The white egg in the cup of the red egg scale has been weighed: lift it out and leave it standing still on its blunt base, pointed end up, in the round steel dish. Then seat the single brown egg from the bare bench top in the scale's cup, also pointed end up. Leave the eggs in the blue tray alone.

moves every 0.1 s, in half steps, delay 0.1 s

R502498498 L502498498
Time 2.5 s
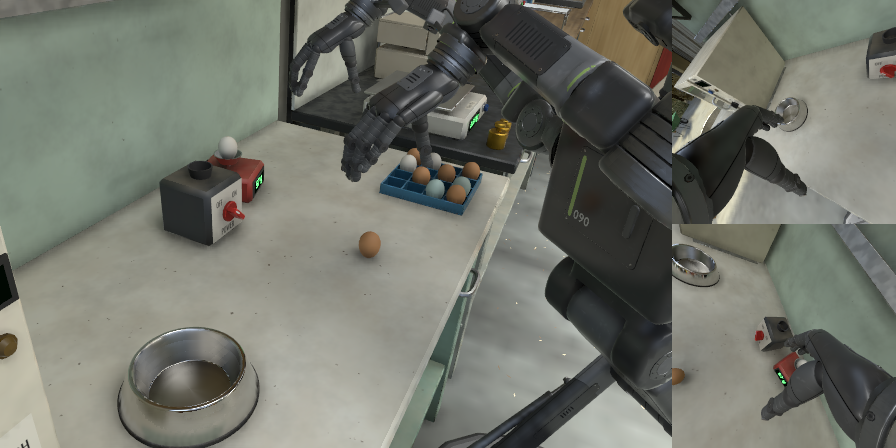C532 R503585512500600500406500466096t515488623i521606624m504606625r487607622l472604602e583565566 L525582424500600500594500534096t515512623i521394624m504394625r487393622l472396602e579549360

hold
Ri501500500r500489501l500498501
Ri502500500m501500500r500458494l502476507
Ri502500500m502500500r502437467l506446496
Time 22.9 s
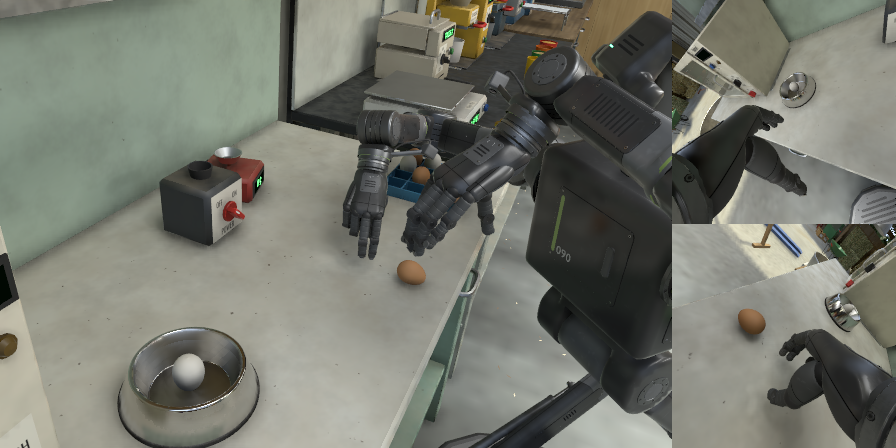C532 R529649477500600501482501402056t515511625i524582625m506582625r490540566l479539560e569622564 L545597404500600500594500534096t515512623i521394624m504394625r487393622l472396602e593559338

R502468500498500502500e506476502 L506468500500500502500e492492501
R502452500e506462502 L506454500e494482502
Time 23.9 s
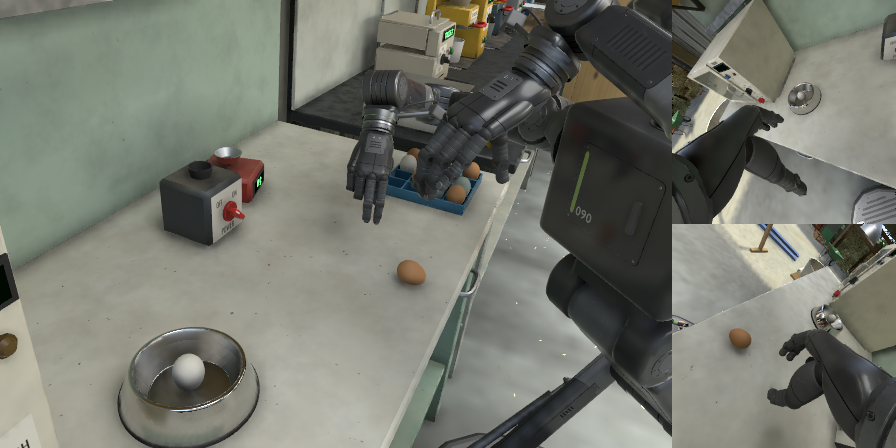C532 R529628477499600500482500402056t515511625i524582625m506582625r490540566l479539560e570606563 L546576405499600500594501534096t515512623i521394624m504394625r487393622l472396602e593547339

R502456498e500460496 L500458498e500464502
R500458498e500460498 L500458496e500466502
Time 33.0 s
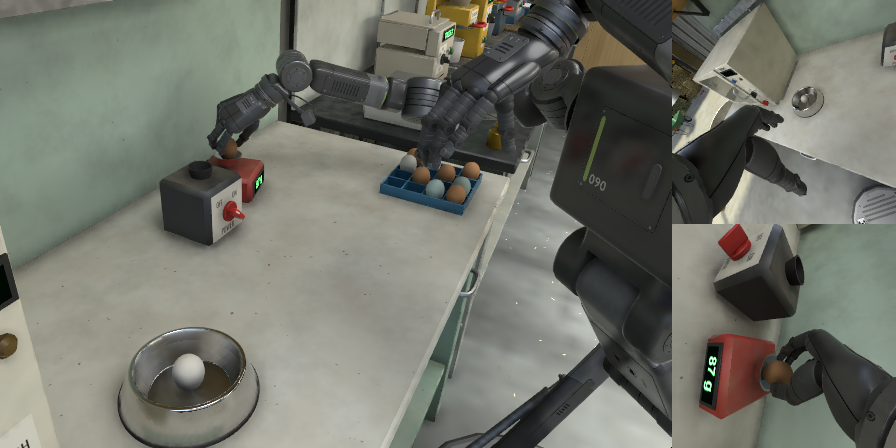C532 R452629538464584541428503431035t515521625i524570625m506571626r489542557l478541552e559600552 L545567404500600500594500534096t515512623i521394624m504394625r487393622l472396602e592538339

Rt500498500i500502500m500502500
R504492500t500498500i500503500m500503500
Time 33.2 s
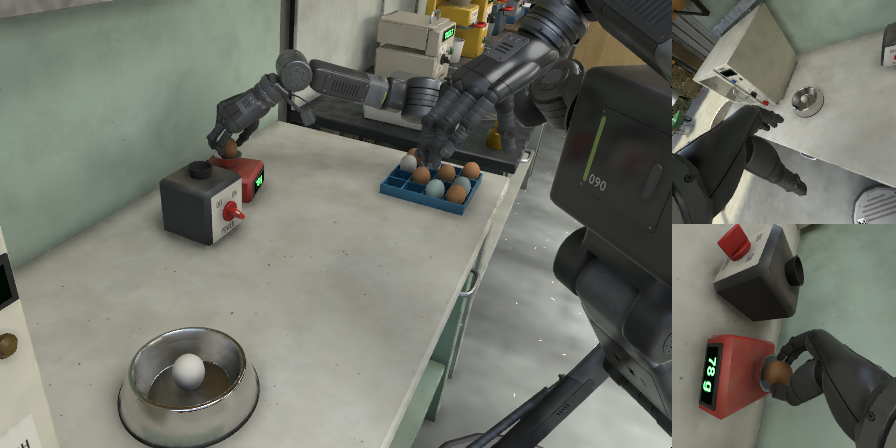C532 R452629538464584541428503431037t515520625i524572625m506572626r489542557l478541552e559600551 L545567404500600500594500534096t515512623i521394624m504394625r487393622l472396602e592538339

R506478498t500495500i500506500m500506500r500500501l500500501
R507462493t500491499i500510500m500510499r500500502
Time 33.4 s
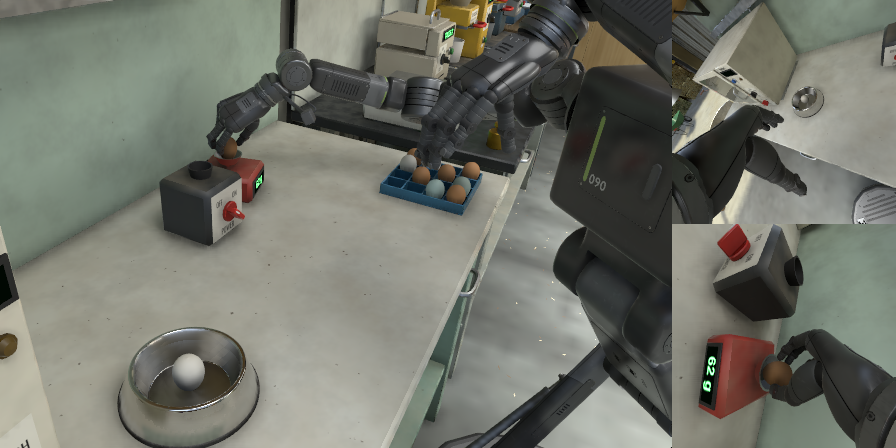C532 R452628538464584541428503431040t515518625i524573625m506574626r489542557l478541552e559600551 L545567404500600500594500534096t515512623i521394624m504394625r487393622l472396602e592538339

R507440491t500487499i500514500m500514499r500499506l501498505
R509426489t500484500i500516500m500516500
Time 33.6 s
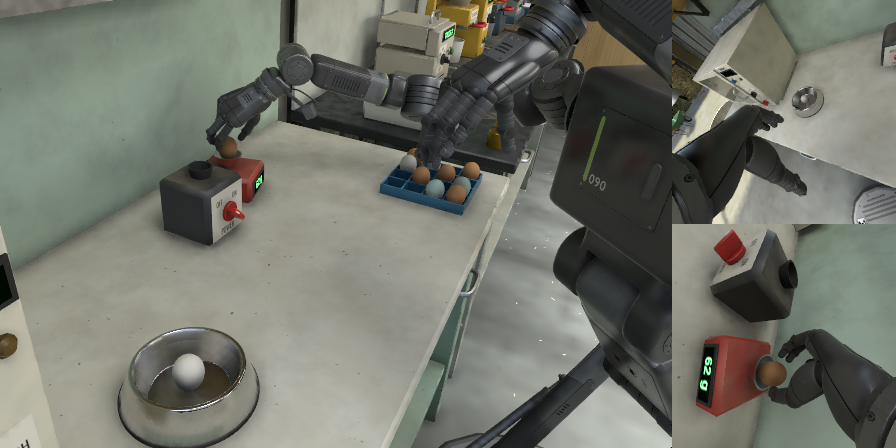C532 R452624537464584541428503431053t515513624i524580625m506581626r490542559l478541553e559599552 L545567404500600500594500534096t515512623i521394624m504394625r487393622l472396602e592538339

R513410489t500485500i500515500m500515500r500500504l500500503
R515404485r500500502l500500502
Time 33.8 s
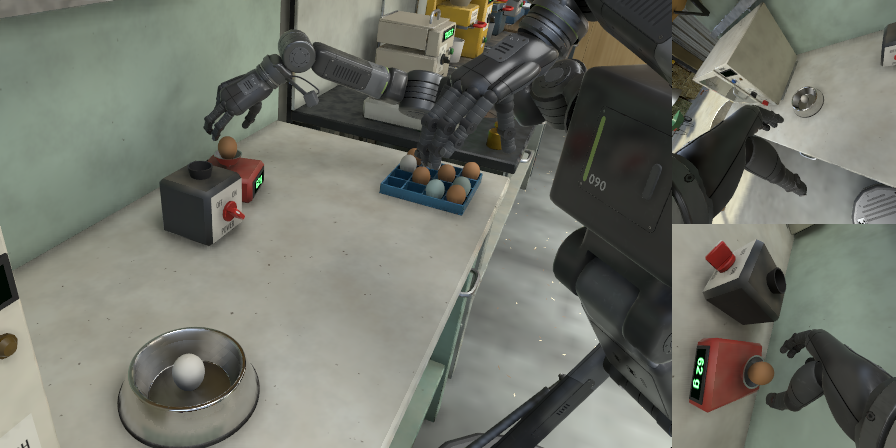C532 R453616536464584541428503431074t515502625i524591626m506592626r490541563l478539557e558597552 L545567404500600500594500534096t515512623i521394624m504394625r487393622l472396602e592538339

R517398485r500500502
R517402483l501500502
